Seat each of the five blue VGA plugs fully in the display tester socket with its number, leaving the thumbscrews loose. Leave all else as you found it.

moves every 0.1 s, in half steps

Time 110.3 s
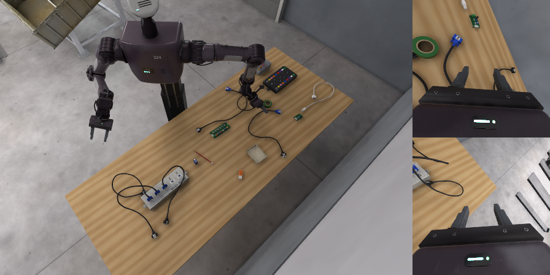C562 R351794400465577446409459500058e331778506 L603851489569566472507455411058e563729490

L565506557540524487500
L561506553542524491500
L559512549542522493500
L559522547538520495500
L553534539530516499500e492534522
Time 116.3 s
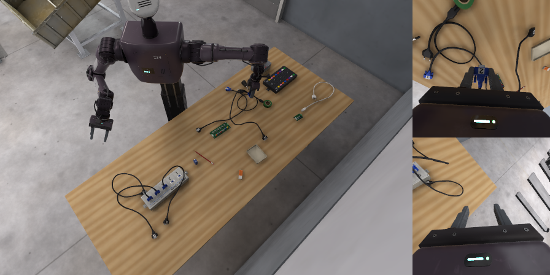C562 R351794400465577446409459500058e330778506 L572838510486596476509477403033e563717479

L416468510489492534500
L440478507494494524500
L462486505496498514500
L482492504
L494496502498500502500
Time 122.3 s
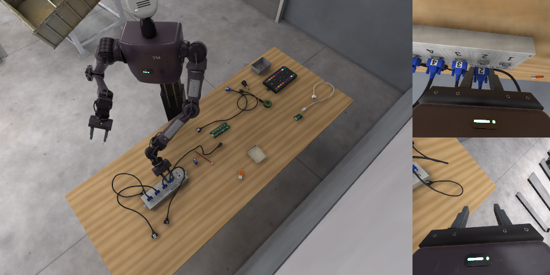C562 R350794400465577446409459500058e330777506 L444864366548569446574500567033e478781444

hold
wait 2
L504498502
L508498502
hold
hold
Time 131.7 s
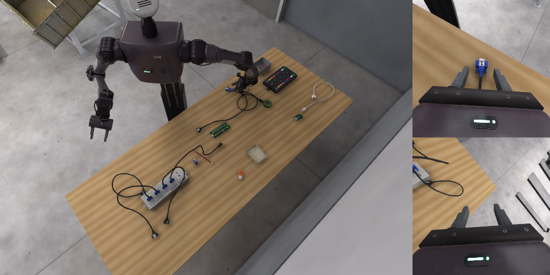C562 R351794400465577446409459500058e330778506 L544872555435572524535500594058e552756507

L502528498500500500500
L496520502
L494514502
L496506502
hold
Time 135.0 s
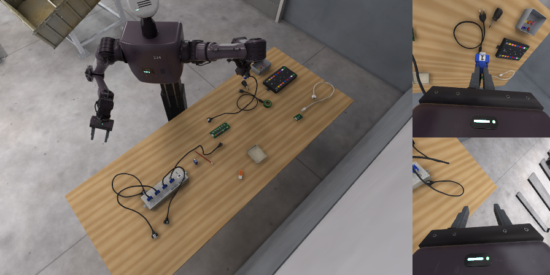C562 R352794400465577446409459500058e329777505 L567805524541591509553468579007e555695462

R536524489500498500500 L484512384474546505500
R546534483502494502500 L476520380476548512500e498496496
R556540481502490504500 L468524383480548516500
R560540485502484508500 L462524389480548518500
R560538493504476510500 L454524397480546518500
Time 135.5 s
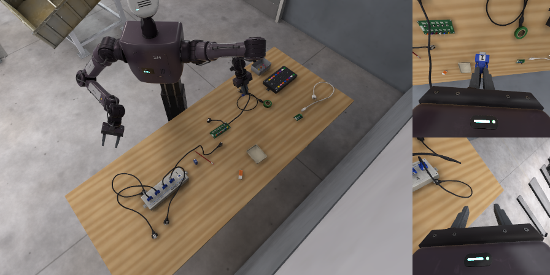C562 R366804395465576445411454493058e321771489 L560810488526592470587491549007e554693461

R560530505506470512500 L444522409478546518500
R558524513508466514500 L436518417476546516500
R552520519508464514500 L428518425474544513500
R548518521506462514500 L417518430472542511500
R542514521506462514500 L407514436470540509500
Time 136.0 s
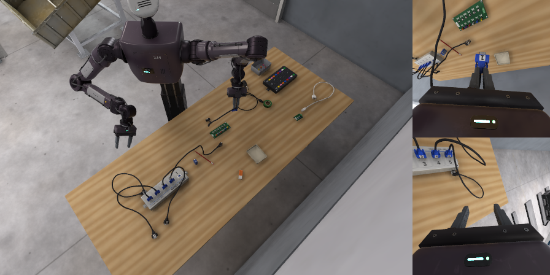C562 R381811398473575439426444464058e319766479 L542816465495583445599511508007e557697466

R536510519506462514500 L399512444466538505500
R532510519506460514500 L393514452462536503500
R528508517506460512500 L391514456460534503500
R530508519506462512500 L389512460458534501500
R534510521506462512500 L385512462458534499500
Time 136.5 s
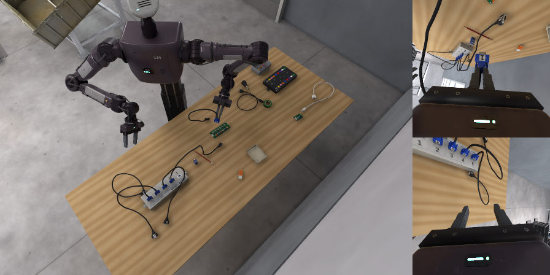C562 R389813401485575436450439439058e316762475 L515820451472561426596511473007e563717480

R538510523504462510500 L385514462458532497500
R541512529504460508500 L385514460458532497500
R541512529504460508500 L387516460460534495500
R539510531504460508500 L387516460462534495500e475586532
R537508531504460510500 L387516460464534495500
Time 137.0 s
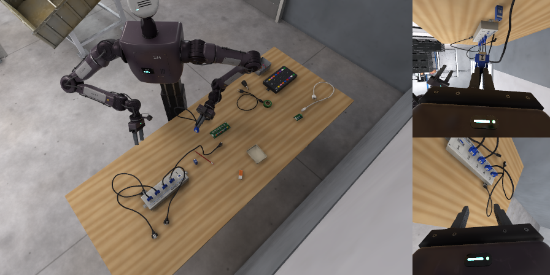C562 R402817409504578437486438423058e315757469 L480825438446527420580488442007e560744493

R537510531504460510500 L389516462466536493500
R541510533504460510500 L389516460466536491500
R543512535502462510500 L389518458466538491500
R547518533502468510500 L391516458468538491500
R547524527500472510500 L393516458470538489500
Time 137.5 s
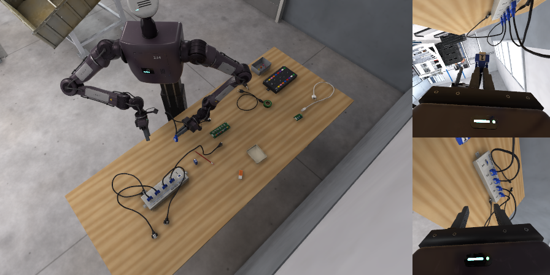C562 R412820417516580442518440422058e318757463 L452829427425508435559463428007e549765489

R544528519500480508500 L401516462472536489500
R534532507500488506500 L413516468476532492500
R522528500 L436512477484524492500
R510518496500498500500 L460508487490514494500
R502508500 L482504498494508496500
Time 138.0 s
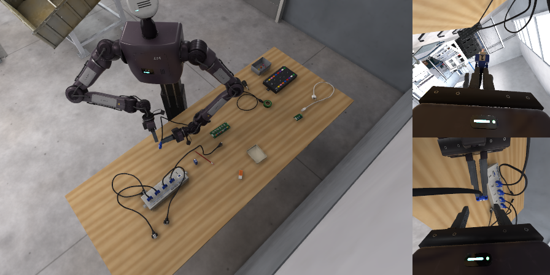C562 R422828418519581445532442425058e324760455 L428832417410502457534442426007e539775476

R500502502 L494500504
hold
hold
hold
hold
hold
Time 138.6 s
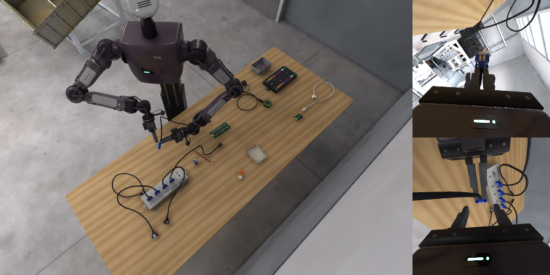C562 R422828418520581445532442425058e325760455 L428833417409502458532441426007e538775475

R498500504 L502500502
Le498500492
hold
hold
hold
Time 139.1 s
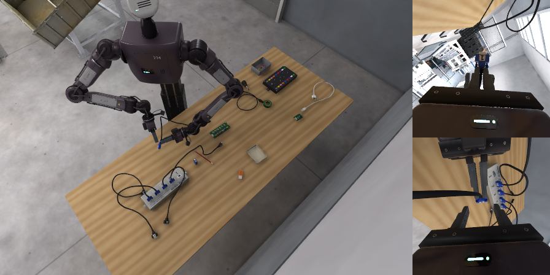C562 R422828418520581445532442425058e324760455 L428833417409502458533441426007e538775474

R502508498500496498500
R504516492502492494500
R504522484504488490500
R506528482506486490500
R506530482504490492500
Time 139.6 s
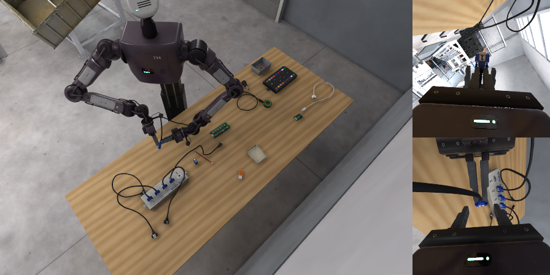C562 R423833415529582450535442426058e323759456 L428833417409502458532441426007e539775474

R508526486502494496500
R508518490
R506510494
hold
R500500502500500498500
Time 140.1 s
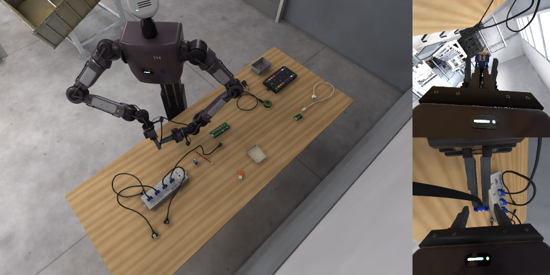C562 R425838412531582451536442427058e325760454 L428833417409502458532441426007e539775474

R500500502500500498460
R498500502500500500460
R500498502500500500460
R500498502
hold
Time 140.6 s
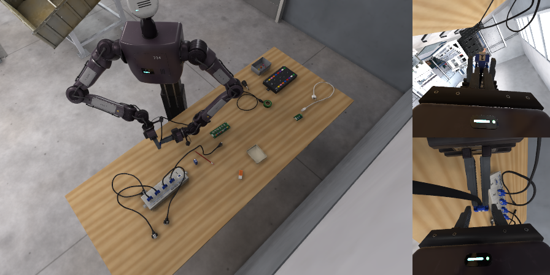C562 R425838412532581452535442426040e325760455 L428833417409502458532441426007e539775474

R500500502500500500460
R500500502500500500466
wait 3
L498498502500500502535
hold
hold
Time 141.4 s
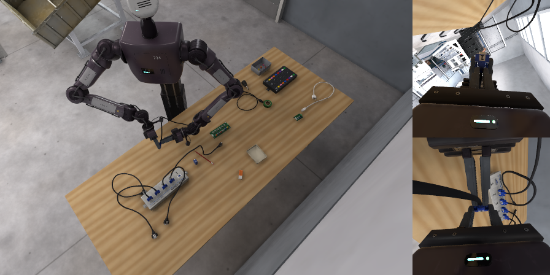C562 R425838412532582452535442426033e325760455 L428833417409502458533442426007e538775474

hold
hold
hold
hold
hold
R498498502
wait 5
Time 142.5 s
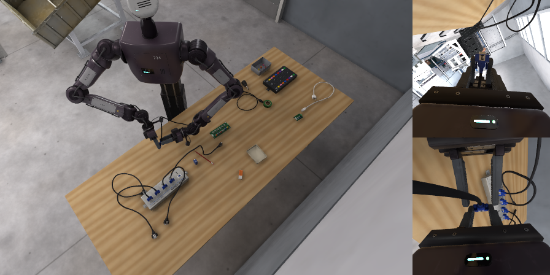C562 R425838412532581452535442426033e325760455 L428833417409502458533442426042e538775474

L504498506
L512496512
L528490525500500498500
L545484539
R504502500500504500500 L559476549498504494515
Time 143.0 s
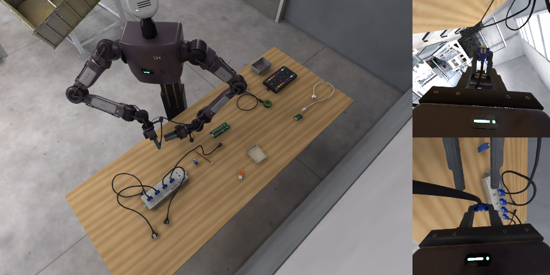C562 R425838411532581452535442426033e325760455 L435830424409503459532441425042e543771477

R508506492502508496500 L571462551496510488500
R516514480506514490500 L573456545494516480500
R525524468512522482500 L567456533491522470500
R529528463514530476500 L556464521487528466500
R529530461517536474500 L546476511485530464500
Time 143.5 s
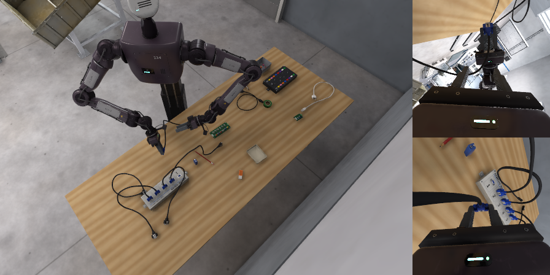C562 R430843405534581452514446417033e331766454 L453820432406522473505432427057e559744478

R527528463519538472500 L536486505485530464500
R527524467519538472500 L528492505485532462500
R525524470517538472500 L526492505483532462500
R527524471517538472500 L534488505481532464500
R527522469519538472500 L542486501481532464500
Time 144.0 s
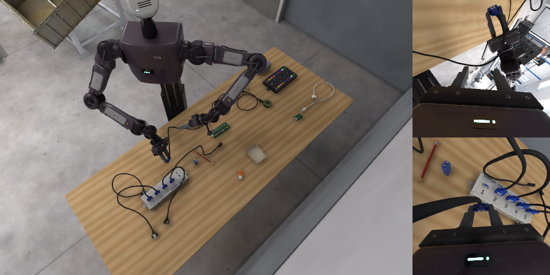C562 R439852393538580453466466413033e341776456 L464817433416555496456428447057e563729478

R527522467519538472500 L548486495481532464500
R529524465517536472500 L552490487481528464500
R533526465517536472500 L556496481481524462500
R533524465516534476500e556518495 L563500473483522462500
R535524463512528480500 L571500465483518464500
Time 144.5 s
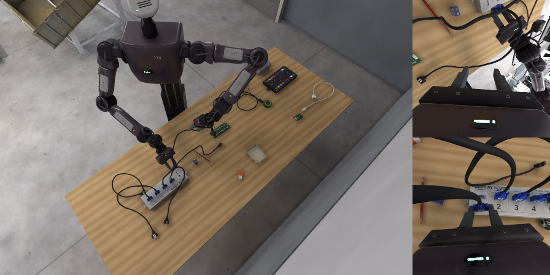C562 R448859383542578453432492427033e355783457 L481816427441581501422443474057e563723478

R533522465508522484500 L573500461487512470500
R529518471506514490500 L571498461492506480500
R520512478504506494500 L555498469494504490500
R512506488 L534498483
R504500494 L516498494
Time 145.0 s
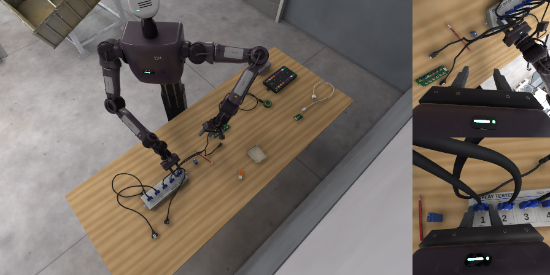C562 R455864376543577453426500433033e367784454 L496816419452588498414452481057e563722479

hold
L498498502
R498498502
R498498502500502500500
hold
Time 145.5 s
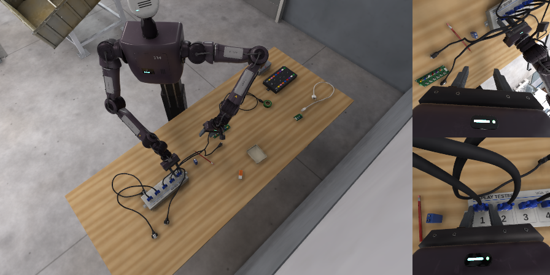C562 R455864376543577452425500434033e367784454 L496816419452588498414452481057e563722479

L498498502
hold
R498498502 L496498502
L494496504
hold
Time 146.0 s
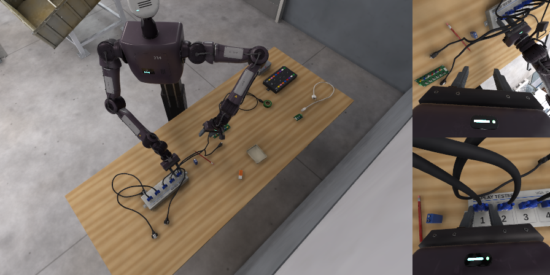C562 R455864375543577452425500434033e367784454 L496815419452588498414452481057e563722479

R496496502
hold
R498498502
hold
R498498502498500500500
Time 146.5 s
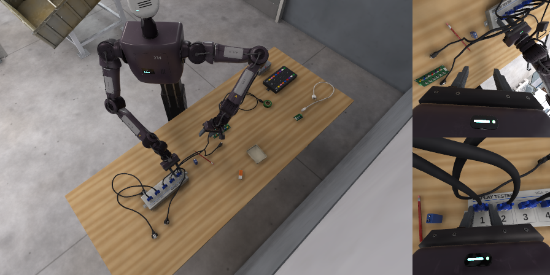C562 R454864375543577452425500434033e367784454 L496815419452588498414452481057e563722479

R498500502496500498500
R498504504
R498508504498500500500
R498510502
R496514502
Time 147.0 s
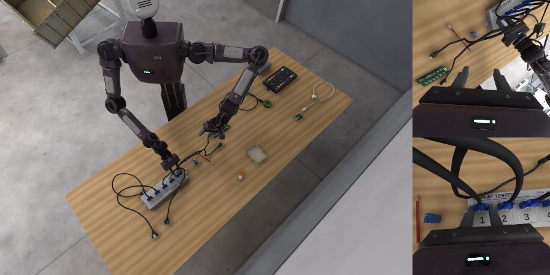C562 R455865376543575450425499434033e368784455 L496815419452588498414452481057e563722479

R498518502
R498522502 L498500500
R496524502
R496524502
hold
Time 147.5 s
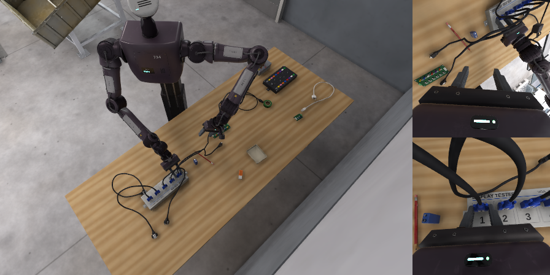C562 R455867376544574450425499434033e369785455 L496815419452588498414452481057e563722478

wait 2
R496512502
R496504502
R496498502
R498494502
hold
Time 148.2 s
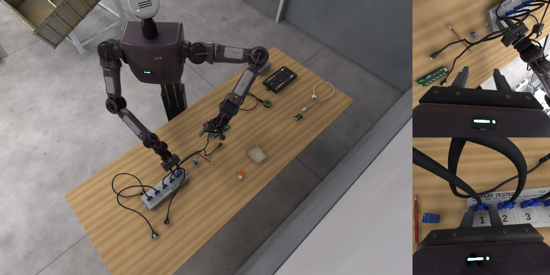C562 R455867376543576451425499434033e368785455 L496815418452588498414452481057e563722479

hold
hold
hold
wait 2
R496492502
R496490502
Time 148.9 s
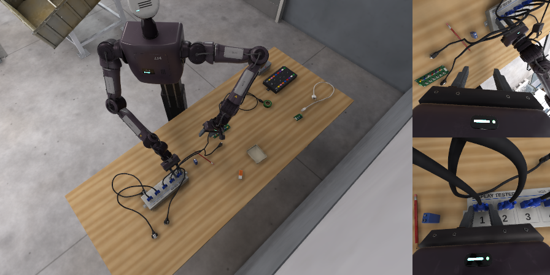C562 R455867376543576451425499434033e368785455 L496815419452588498414452481057e563722479

hold
hold
R496490502498500498510
hold
hold
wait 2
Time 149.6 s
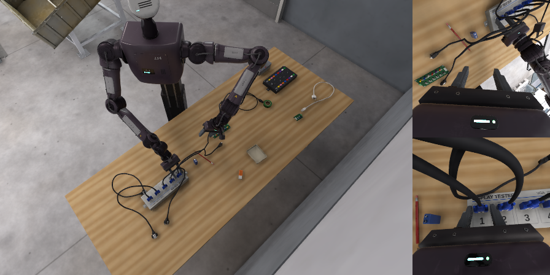C562 R455865375543575451425500434043e368784455 L496815419452588498414452481057e563722479

hold
R498500504
R496492508
R488482514
R473466525
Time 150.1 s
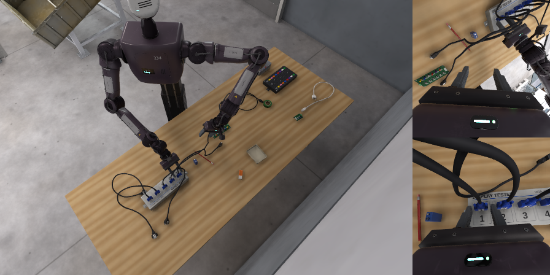C562 R453863377543576451425499433043e365785456 L496815419452588498414452481057e563722479

R459452535500500500515e438494517
R445446543e424490522
R435446551e417486532
R429450551e417480536
R429454547
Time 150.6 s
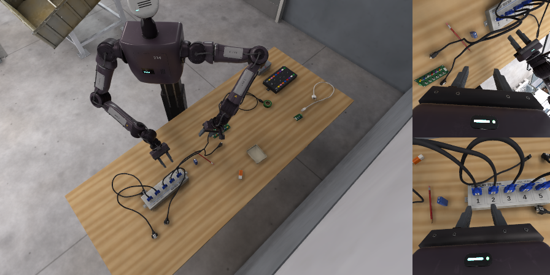C562 R438849389543576451425499434051e343781464 L496815419452588498414452481057e563722479

R437460541
R447468535
R462478523
R478488514
R490494508
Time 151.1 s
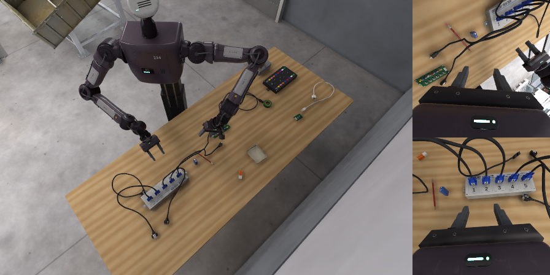C562 R426842396543576451425499433058e330776472 L496815419452588498414452481057e563722479

hold
hold
hold
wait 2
R498500502
R498504502
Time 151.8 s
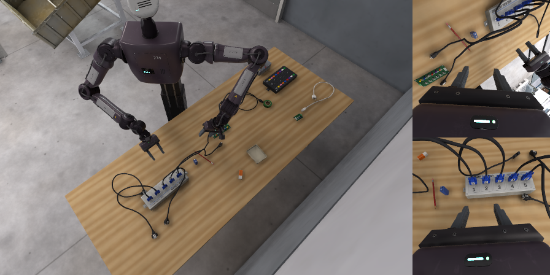C562 R425842397543576451425499433058e330775472 L496815419452588498414452481057e563722479

hold
hold
hold
hold
hold
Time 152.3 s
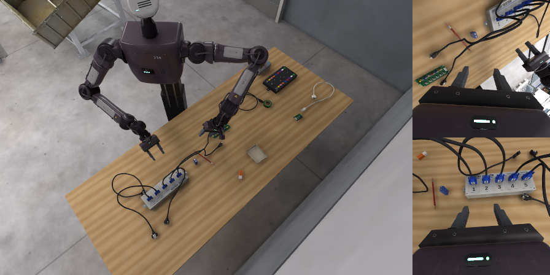C562 R425842397543576451425499433058e330775472 L496815419452588498414452481057e563722479

hold
hold
hold
hold
hold
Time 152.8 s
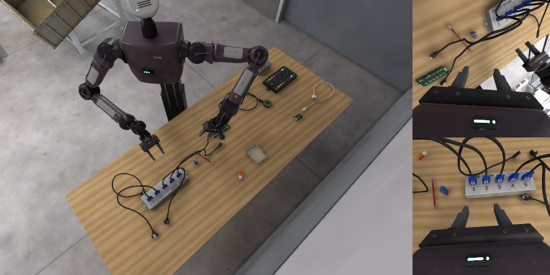C562 R425842397543576451425499433058e330775472 L496815419452588498414452481057e563722479

done
